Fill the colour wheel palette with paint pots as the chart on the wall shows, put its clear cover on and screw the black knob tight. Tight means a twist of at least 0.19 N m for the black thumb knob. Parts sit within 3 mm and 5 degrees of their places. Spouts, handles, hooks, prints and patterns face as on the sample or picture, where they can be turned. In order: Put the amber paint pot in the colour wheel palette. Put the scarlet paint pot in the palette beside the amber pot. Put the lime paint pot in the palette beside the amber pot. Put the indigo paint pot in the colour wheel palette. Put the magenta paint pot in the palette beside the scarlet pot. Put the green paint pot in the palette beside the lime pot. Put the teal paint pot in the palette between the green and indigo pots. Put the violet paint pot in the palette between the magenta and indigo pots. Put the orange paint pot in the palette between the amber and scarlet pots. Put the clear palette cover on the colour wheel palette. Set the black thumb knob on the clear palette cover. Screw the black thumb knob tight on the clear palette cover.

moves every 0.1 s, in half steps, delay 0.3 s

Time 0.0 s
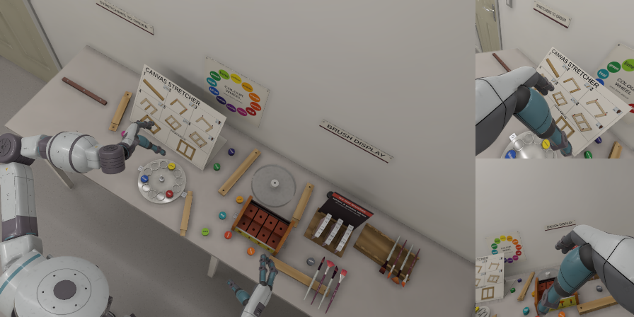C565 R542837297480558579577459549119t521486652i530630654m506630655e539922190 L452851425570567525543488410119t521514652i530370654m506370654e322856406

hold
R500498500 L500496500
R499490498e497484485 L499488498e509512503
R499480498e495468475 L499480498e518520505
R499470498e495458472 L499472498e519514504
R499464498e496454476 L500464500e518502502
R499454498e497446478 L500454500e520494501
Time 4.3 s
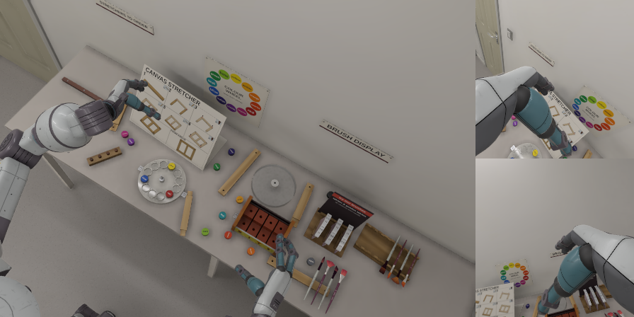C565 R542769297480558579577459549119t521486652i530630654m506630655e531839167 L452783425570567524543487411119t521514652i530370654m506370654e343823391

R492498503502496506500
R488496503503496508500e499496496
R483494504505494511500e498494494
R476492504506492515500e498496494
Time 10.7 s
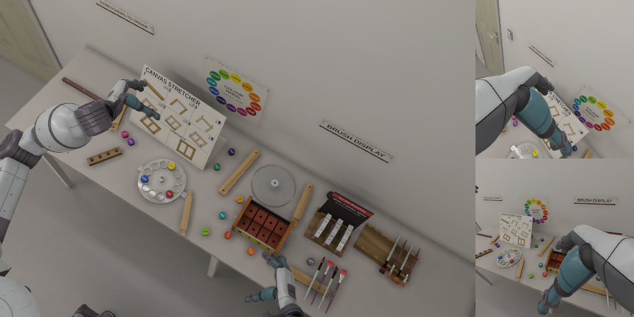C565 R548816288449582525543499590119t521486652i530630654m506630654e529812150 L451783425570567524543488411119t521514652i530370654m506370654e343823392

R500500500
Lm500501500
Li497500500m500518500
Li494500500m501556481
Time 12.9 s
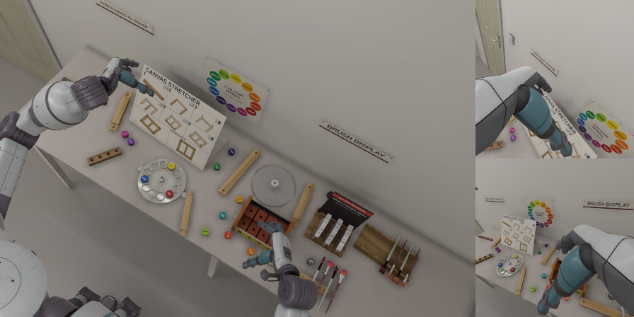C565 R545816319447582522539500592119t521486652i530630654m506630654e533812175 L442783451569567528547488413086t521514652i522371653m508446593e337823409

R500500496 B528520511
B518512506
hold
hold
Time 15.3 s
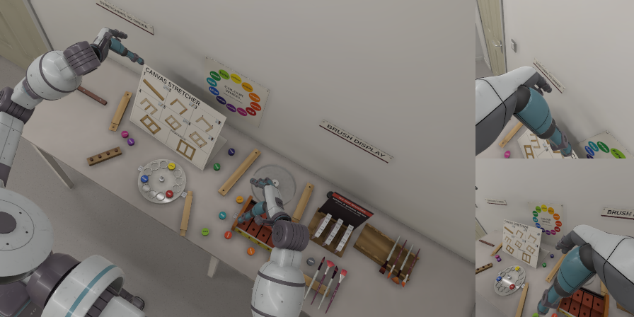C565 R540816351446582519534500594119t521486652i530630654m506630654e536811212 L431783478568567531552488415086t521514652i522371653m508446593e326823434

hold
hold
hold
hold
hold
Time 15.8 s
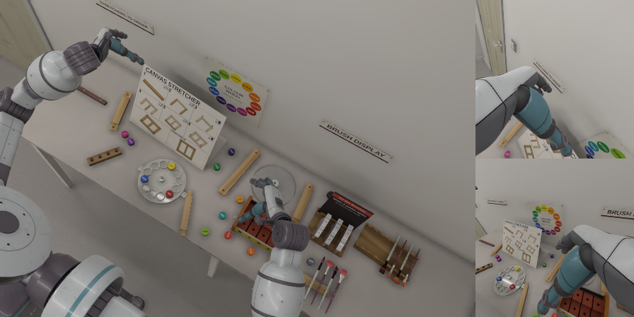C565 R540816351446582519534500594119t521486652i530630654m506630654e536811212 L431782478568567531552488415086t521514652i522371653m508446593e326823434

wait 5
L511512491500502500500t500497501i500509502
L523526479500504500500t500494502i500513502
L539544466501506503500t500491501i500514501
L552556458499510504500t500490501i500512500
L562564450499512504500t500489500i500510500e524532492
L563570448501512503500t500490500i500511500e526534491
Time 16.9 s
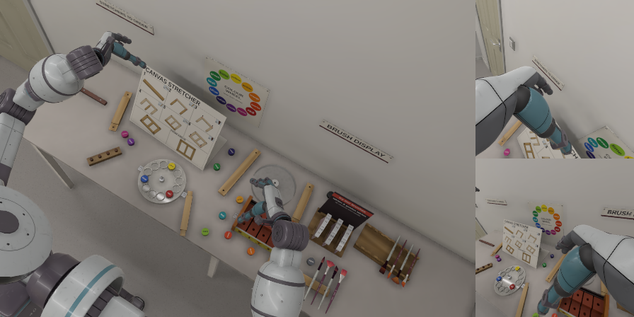C565 R540816351446582519534500594119t521486652i530630654m506630654e536811212 L434786475568567530550488414077t522510653i522381655m508446593e327825434

L564570447501512503500t500490500i500511500e528536490
L565574445499512504500t500490500i500511500e532538488
L564570447501512503500t500490500i500510500e532536488
L565570445501512503500t500490500i500505500e533536486
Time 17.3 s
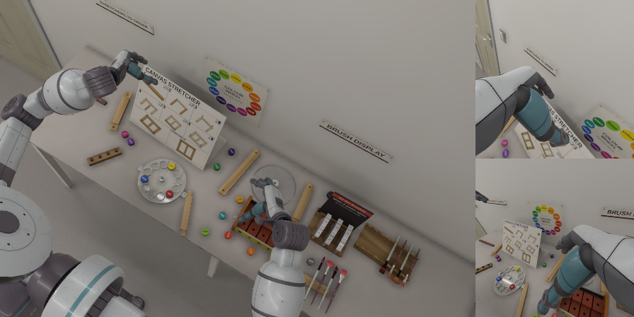C565 R540816351446582519534500594119t521486652i530630654m506630654e536811212 L447800465568569525543490410056t522497654i522395655m508446593e333832432

L565574445499512504500t500491500i500504500e534538484
L565568445501514503500t500491500e536534486
L564572447501514503500t500495499i501509499m500500499e533536483
L563574446499512504500t500501500i500501500m501500500e537536481
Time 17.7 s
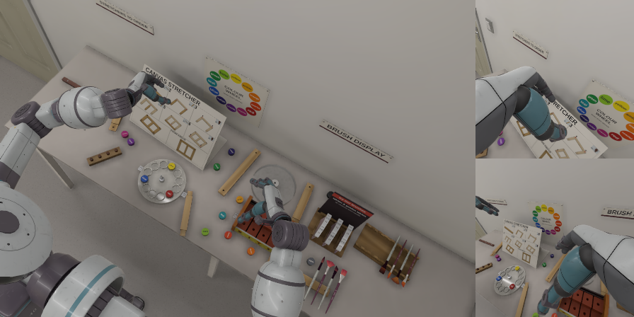C565 R540816351446582519534500594119t521486652i530630654m506630654e536811212 L461815453568571519536491407039t522485654i522405655m508446593e339840430

L565568445501512503500t499500500m500500501e539530481
L565572445502512504500t500498500m500500501e538532479
L565574445502512504500e538534479
L564568447501512503500e539530478
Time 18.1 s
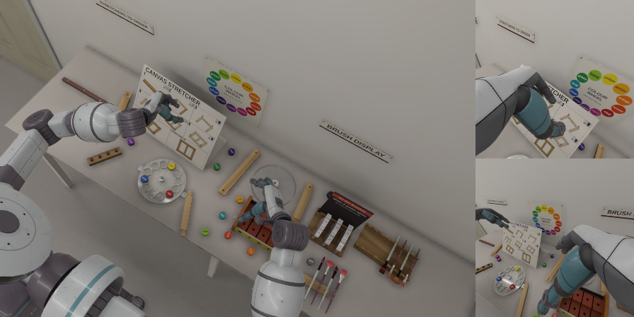C565 R540816352446582519534500594119t521486652i530630654m506630654e536811212 L474830442567573514528492404032t522480653i522410654m509446592e347847426

L563572446501512503500t500499500e537530477
L563572446501514503500e538530475
L564572447502512504500e541528474
L565570445502512504500e542526473
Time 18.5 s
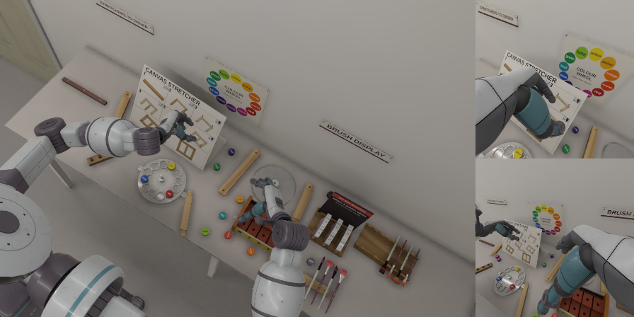C565 R540816351446582519534500594119t521486652i530630654m506630654e536811212 L488845430566574509520494402030t522477653i522408655m509446593e356853422

L565570445501512503500e542526473
L564570447501512503500e540526472
L563572446501512503500e542524470
L565570445503512502500e543522468
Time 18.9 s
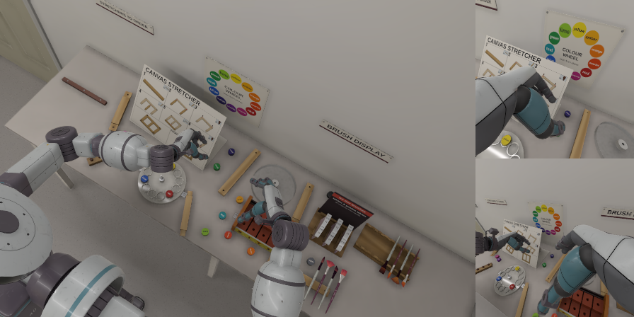C565 R540816351446582519534500594119t521486652i530630654m506630654e536811212 L500858420565576504512496401030t522477653i522408655m509446593e364859417

L565572445503512502500e544520467
L565572445502512504500e545520465
L564570447501512503500e545518465
L563572446502512501500e544518462
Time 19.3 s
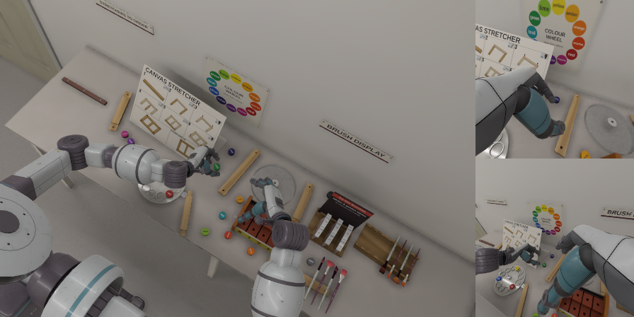C565 R540816351446582519534500594119t521486652i530630654m506630654e536811212 L515875407563578499502497400030t522477653i522408655m509446593e374863410

L563574446503512502500e545518461
L562572447503512502500e547516459
L557572454502510501500e541516460
L547570462502508501500e533516462
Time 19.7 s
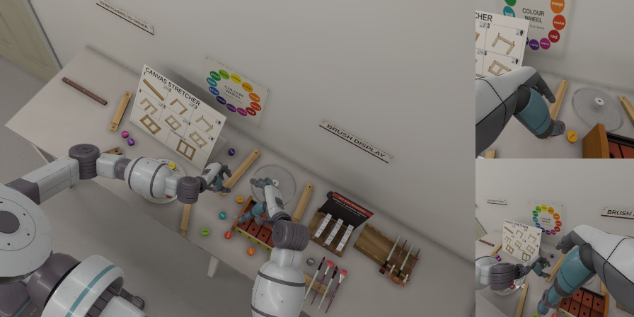C565 R540816351446582519534500594119t521486652i530630654m506630654e536811212 L527889397561579495495498400030t522477653i522408655m509446593e384867403

L528558476e519514472
L512542489500502500500
L502524501
hold
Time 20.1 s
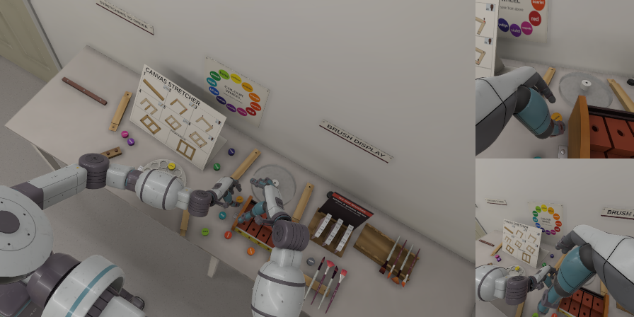C565 R540816351446582519534500594119t521486652i530630654m506630654e536811212 L540906386558581492487500401030t522477653i522408655m509446593e393870394

hold
hold
hold
L501504503
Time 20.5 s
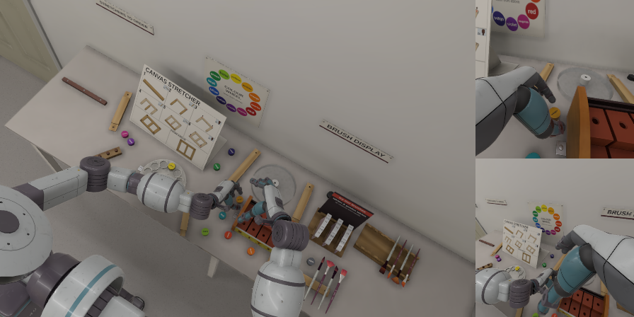C565 R540816352446582519534500594119t521486652i530630654m506630654e536811212 L541910386558581492486500401030t522477653i522408655m509446593e394872392

L503506507
L502508508
L503508507
L503510507
L503508507
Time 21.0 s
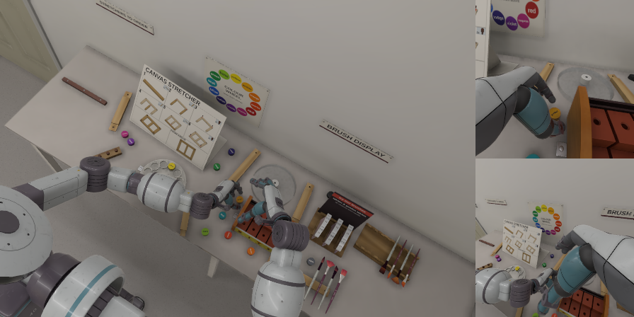C565 R540816351446582519534500594119t521486652i530630654m506630654e536811212 L541911387558581492486500401030t522477653i522408655m509446593e394872392

L503508507
L503510507
L501512506
L501510506
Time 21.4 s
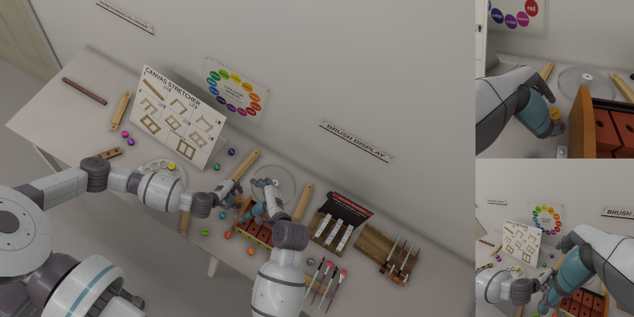C565 R540816351446582519534500594119t521486652i530630654m506630654e536811212 L542912388558581492486500401030t522477653i522408655m509446593e394873391

L501510503
L501510503
L501512503e502498501
L501512503
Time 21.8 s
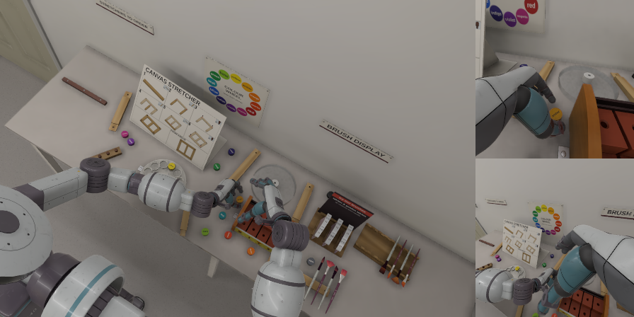C565 R540816351446582519534500594119t521486652i530630654m506630654e536811212 L542915389558581492486500401030t522477653i522408655m509446593e394873391

L502512501
R500500500 L500512500
R500500500 L500500500
Lt499500500
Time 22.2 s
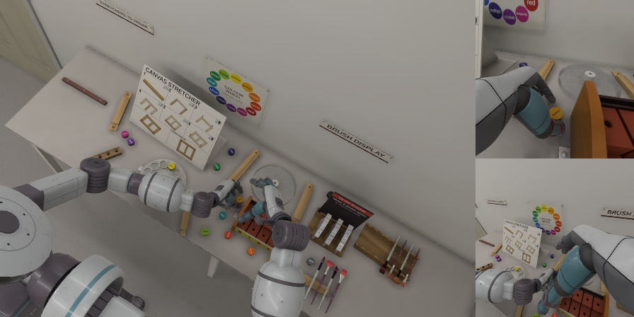C565 R540816351446582519534500594119t521486652i530630654m506630654e536811212 L542917390558581492486500401030t522477653i522408655m509446593e394873391

hold
hold
Lt499500500
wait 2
Lt499496500i500504500
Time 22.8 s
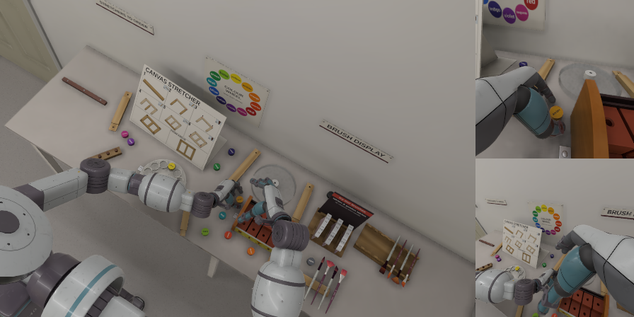C565 R540816351446582519534500594119t521486652i530630654m506630654e536811212 L542918390558581492486500401030t522477653i522408655m509446593e394873390

L499498497t499495500i500505500
L498496496
Lt500496500i500505500
Lt500496500i500505500
Lt500496500
Lt500496500i500505500
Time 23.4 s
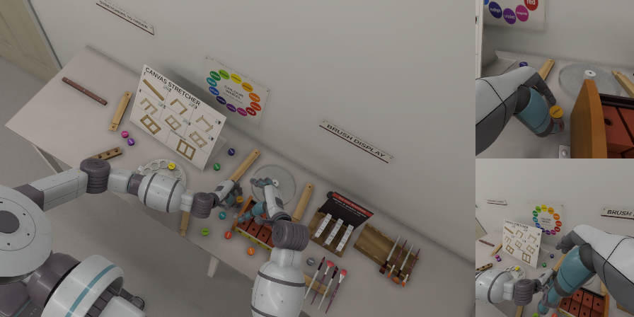C565 R540816351446582519534500594119t521486652i530630654m506630654e536811212 L542917389558581492486500401023t521472653i522412655m509446593e393874390

Lt500495500i500505500
hold
Lt500499499i500502499
Lt501496499i501505499m500500497
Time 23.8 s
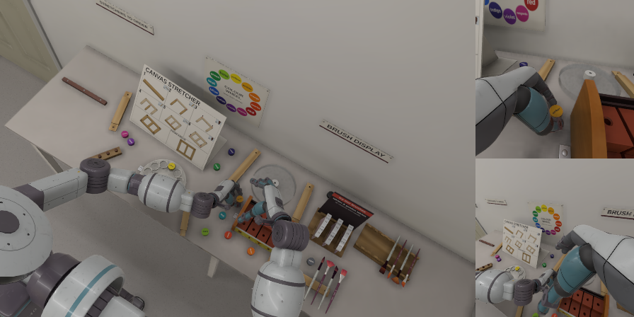C565 R540816351446582519534500594119t521486652i530630654m506630654e536811212 L542917389558581492486500401017t521469653i523417655m509446593e393874390

Lm500501496
Lt501495499
Lt500495499m500500496
Lm500500496
Lm500500496
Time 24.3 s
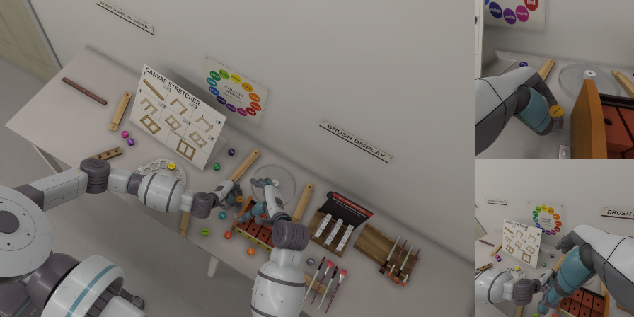C565 R540816351446582519534500594119t521486652i530630654m506630654e536811212 L542917389558581492486500401015t522468653i523419655m509446590e393874390

L500488500m500500496
L500472500
L486454507500502500500
L463442516500508500500e461482544
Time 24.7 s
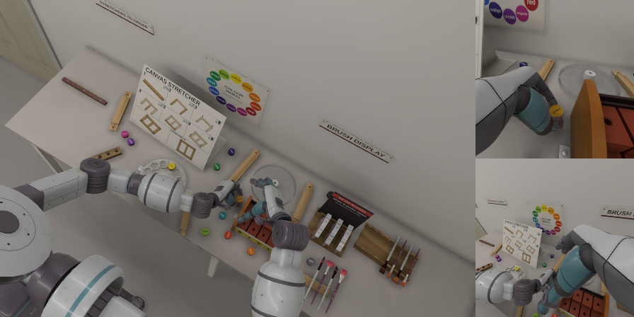C565 R540816351446582519534500594119t521486652i530630654m506630654e536811212 L542917389558581492486500401015t521467653i523419655m509446586e393874390

L435446529500518500500e427478567
L414462539500528500500e396476580
L400482546500534500500e375476580
L396490548498538499500e367470577
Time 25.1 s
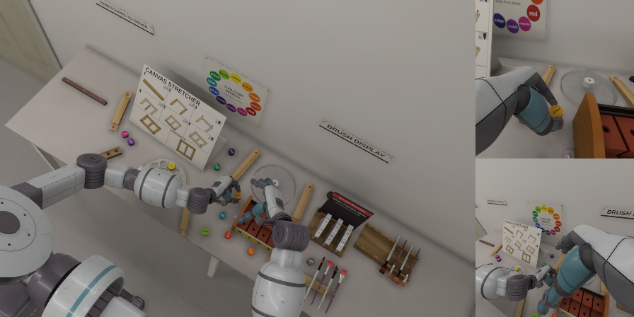C565 R541816351446582520534500594119t521486652i530630654m506630654e536811212 L537907391558581490483500402015t521467653i523419655m509446584e390872395

L394494547497538501500e367458570
L394496547497538501500e370448565
L397496547498540499500e376438559
L397498547497540501500e382428554
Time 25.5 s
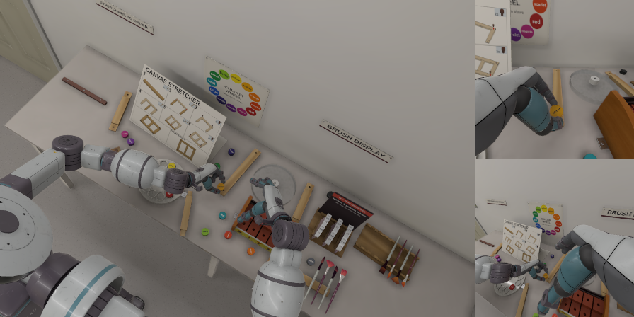C565 R540816352446582520534500594119t521486652i530630654m506630654e536812212 L519903398555581479463501407015t521467653i523419655m509446584e367866410

L397498547497540501500e391416548
L397498547497540501500e401404544
L400506546497534501500e413408536
L406510543497528501500e427418526
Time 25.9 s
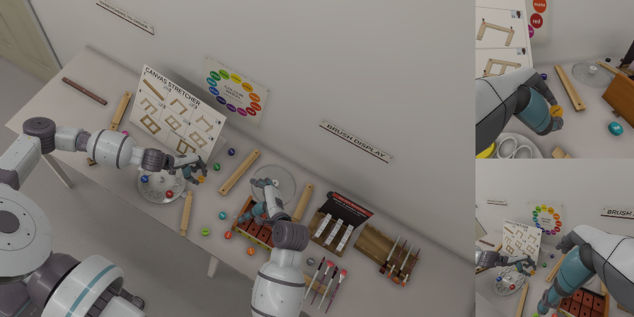C565 R540816351446582520534500594119t521486652i530630654m506630654e536812212 L495902408546581463437501422015t521467653i523419655m509446584e342855422

L430518533498518499500e451442516
L461528519500510500500e477474506
L484530506
L496514502499502502500
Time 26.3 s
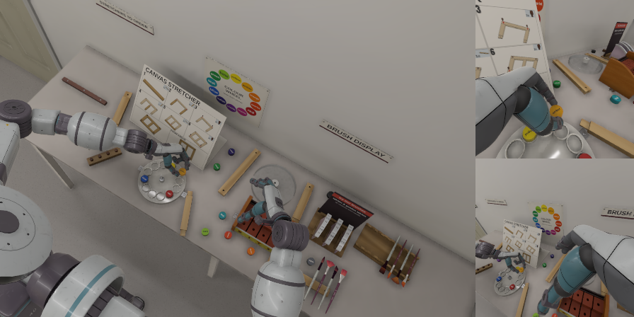C565 R540816352446582520534500594119t521486652i530630654m506630654e536812212 L475903416537581454421501438015t521467653i523419655m509446584e323838429

hold
Lt501495500m500499499
hold
L499504502
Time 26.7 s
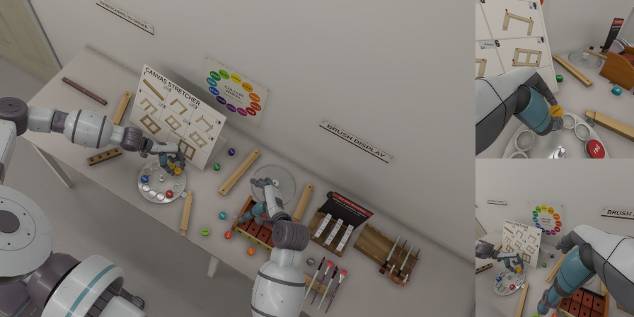C565 R540816352446582519534500594119t521486652i530630654m506630654e536811212 L472907418535581453420500441015t521467653i523419655m509446584e320835430

L498510503500498500500
L498516503
L497518505500498500500
L498518503
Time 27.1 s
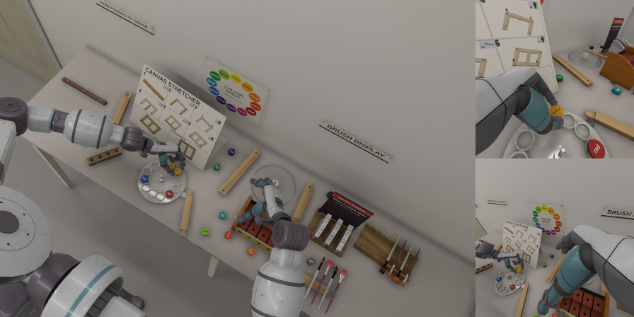C565 R540816351446582519534500594119t521486652i530630654m506630654e536811212 L471908418535581452419500441015t521467654i523419655m509445583e320835430

L499516502
L500514500
L500510500
L500506500
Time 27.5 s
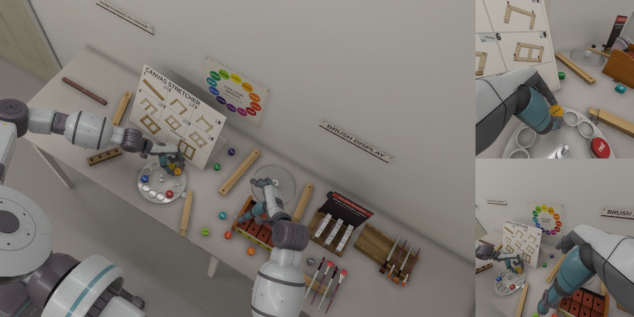C565 R540816351446582519534500594119t521486652i530630654m506630654e536811212 L471912419536581453420500440015t521467654i523419655m509445583e320837429

hold
hold
Lt501496499
Lt501498499i500502499
Lt499500500i500499500
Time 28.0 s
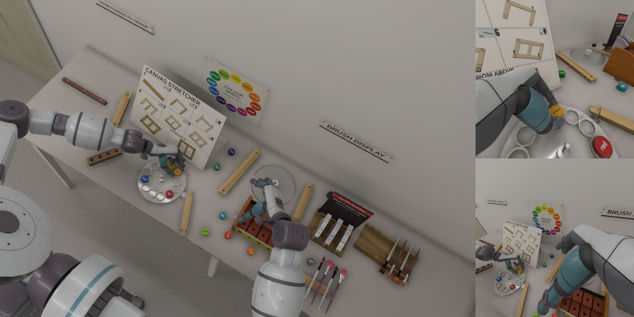C565 R540816351446582519534500594119t521486652i530630654m506630654e536811212 L471913419536581453420500440015t521467654i523419655m509445583e320838429

Lt500501500
Li500499500
Lt500501500i500499500
Lt500502500i500498500
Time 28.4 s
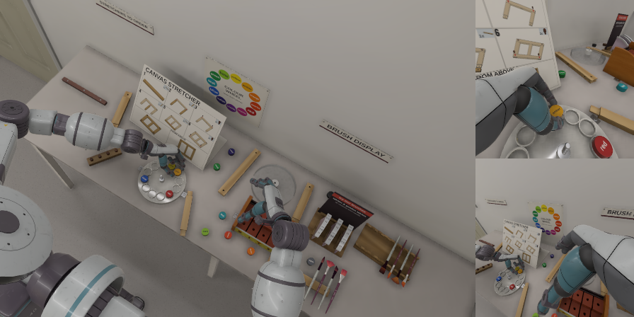C565 R540816351446582519534500594119t521486652i530630654m506630654e536811212 L471913419536581453420500440016t522468654i523418655m509445583e320838429

Lt500505500i499495500m500500501
Lt500507500i499493500m500501505
Lt500507500i499492500m500500507
Lm500500507
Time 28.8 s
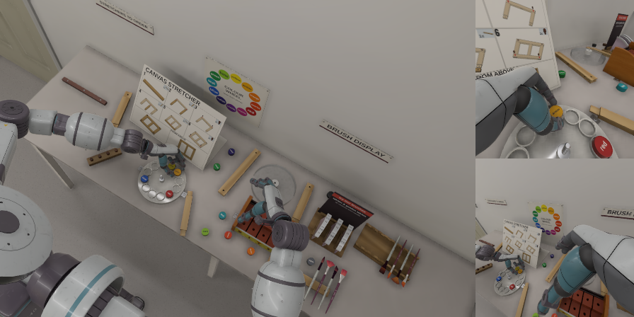C565 R540816351446582519534500594119t521486652i530630654m506630654e536811212 L471913419536581453420500440019t521469654i523416655m509445583e320838429

Lm500500505
Lm500500503
Lm500500502
hold
